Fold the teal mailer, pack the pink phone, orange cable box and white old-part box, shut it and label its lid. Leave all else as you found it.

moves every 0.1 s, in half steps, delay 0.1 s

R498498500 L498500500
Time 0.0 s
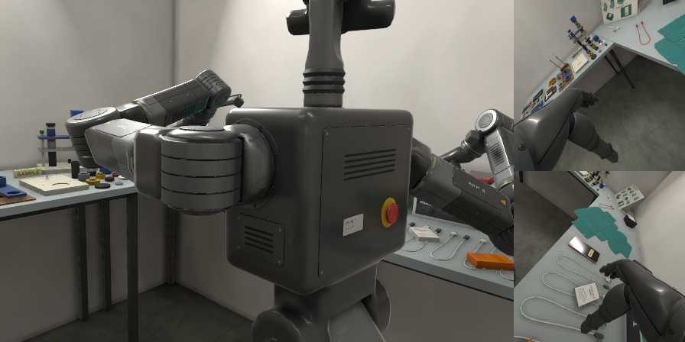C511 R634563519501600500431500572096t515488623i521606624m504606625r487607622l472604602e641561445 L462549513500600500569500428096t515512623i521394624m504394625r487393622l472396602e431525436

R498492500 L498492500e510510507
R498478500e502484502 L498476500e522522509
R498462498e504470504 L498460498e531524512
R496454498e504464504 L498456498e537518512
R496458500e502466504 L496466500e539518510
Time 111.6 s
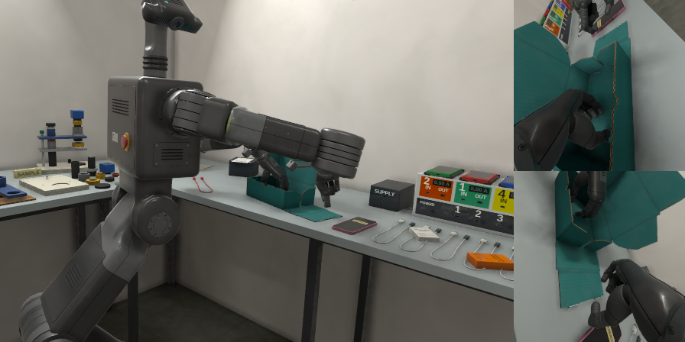C511 R565589563524597504506495600022t516521608i517572608m506544573r490541565l479539558e549530461 L524594618496599517406491533031t515477625i521432625m503430625r487430622l473428609e431554644

R506524498504508500500t500492499
R506524500504508502500i498511502 Li503475502
R506524500502508502500t500495500
R506524500502508502500
R506524500502508500500
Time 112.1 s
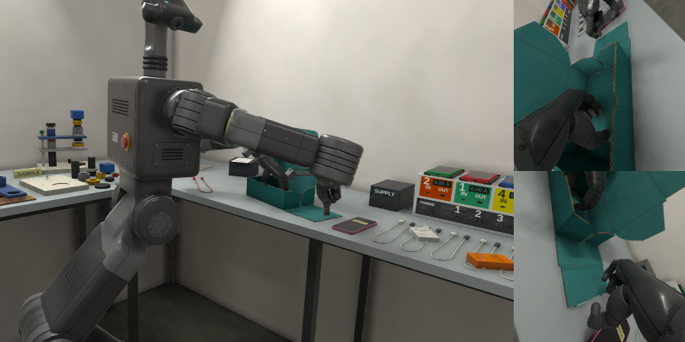C511 R565595562524597505513492599029t516516607i516577608m506543574r490541566l478539560e548534460 L524594618496599517406491533031t515477625i521432625m503430625r487430622l473428609e431554644

R504518502 Li503474501
hold
R504502502
hold
Li502473501
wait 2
R506502500
R508504500
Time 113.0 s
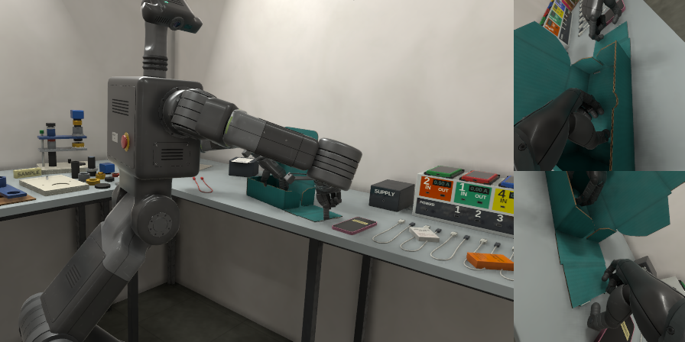C511 R566597562524597505516491598029t516516607i516577608m506543574r490541566l478539560e547536460 L524594618496599517406491533031t515477625i521431625m503430625r487430622l473428609e431554644

Li503472501
hold
hold
R500512504
R498520508
R493516516
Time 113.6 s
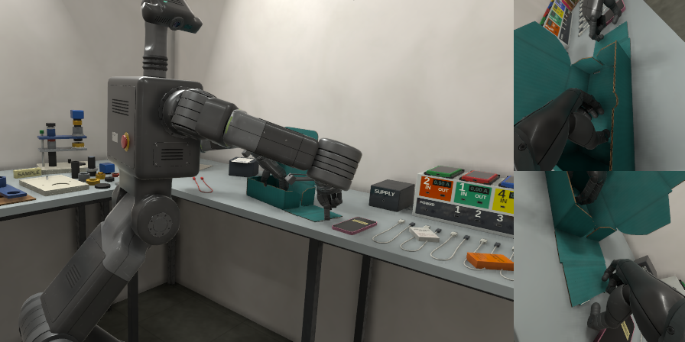C511 R566598562524597505516491598029t516516607i516577608m506543574r490541566l478539560e547537460 L524594619496599517406491533031t515477625i521431625m503430625r487430622l473428609e431554644

R491504522e505502516 Li503471500
R493496516
R500494508
R506496498t503502499
R513502491t504502499
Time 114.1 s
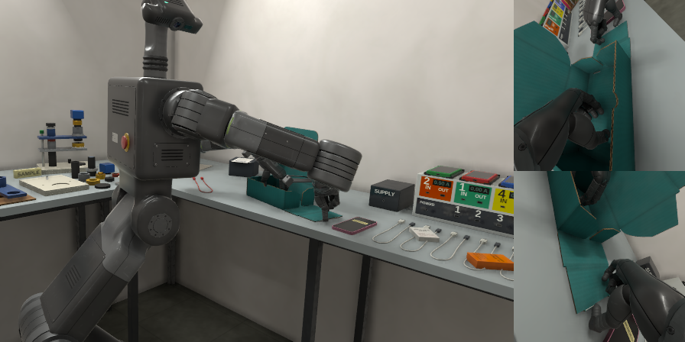C511 R565599564524597505516491598031t514514608i516577608m506543574r490541566l478539560e548537462 L524594619496598517406490533031t515477625i521432625m503430625r487430622l473428609e431554644

R508506494t503502499
R502510504
R493506516t499500500
R491502520
R491494518 Li502473501
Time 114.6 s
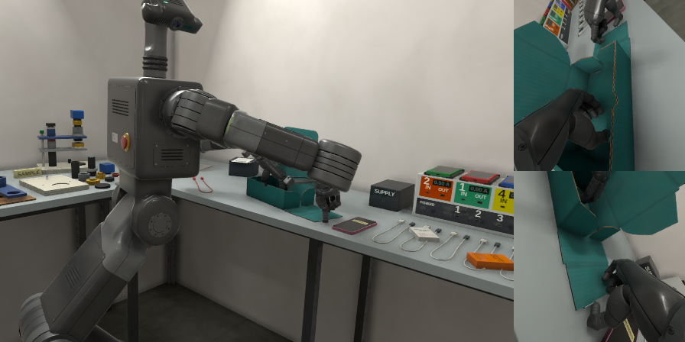C511 R565600563524597505516491598029t516516607i516577608m506543574r490541566l478539560e547537462 L524594619496598517406490533031t515477625i521430625m503430625r487430622l473428609e431554644

R495484514
R495464516t504502499
R491450520
R487440525t505503498
R482438531 Li503473502
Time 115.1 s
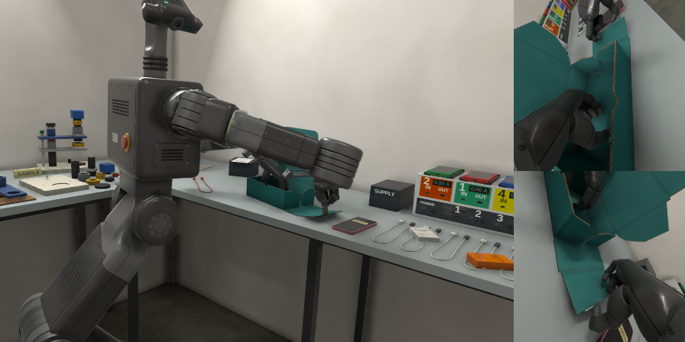C511 R564595565524597505516491598031t513514608i516577608m506543574r490541566l478539560e548536463 L524594618496598517406490533031t515477625i521431624m503430625r487430622l473428609e431554644

R480440533t505503498
R480442535e511476527
R478446539e512474533 Li503473501
R476452541
R471456544
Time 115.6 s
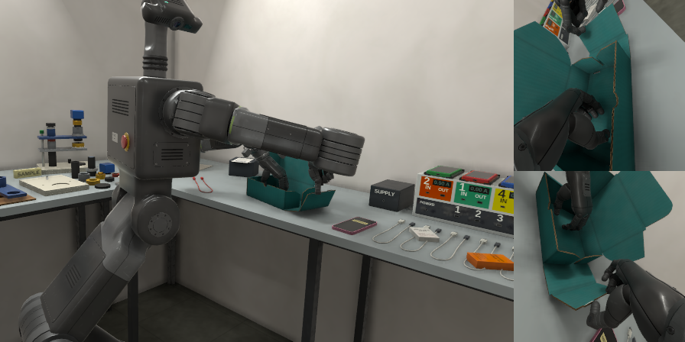C511 R559578572524597505516491598028t518518606i516577608m506543574r490541566l478539560e551530469 L524594619496599517406491533031t515477625i521431626m503430625r487430622l473428609e431554644

R471458546t501499500 Li503472500
R469466546500500502500t500499500
R469474546500496502500t500498500 Li502472500
R472486540504482504500
R474496533506470508500t500499500
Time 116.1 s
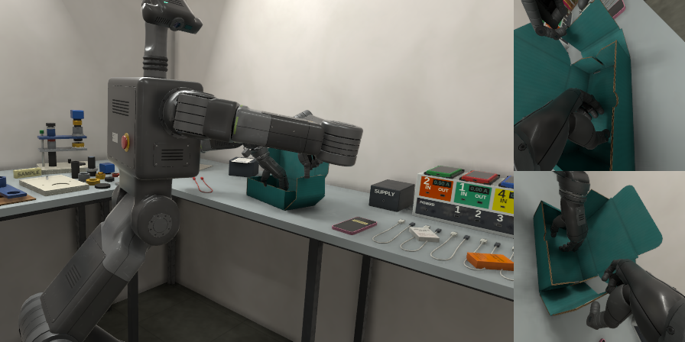C511 R552569582523597505516491598028t518517606i516577608m506543574r490541566l478539560e553527481 L524594619496599517406491533031t515477625i521431625m503430625r487430622l473428609e431554644

R477504525505464510500t499499500
R476504527505464510500 Li502472501
R474506533506470508500
R472506540504478506500t500499500
R467510548502488504500e497502546
